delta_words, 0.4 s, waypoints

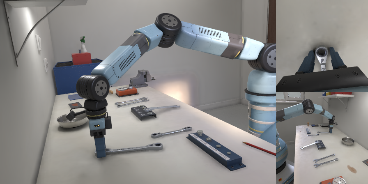R -159 356 701, 0 100 0, -14 0 99, 47. Camera 372, -2 22 97, 100 9 0

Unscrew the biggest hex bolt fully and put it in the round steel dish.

R right 17 up 64 away 3 cw 11
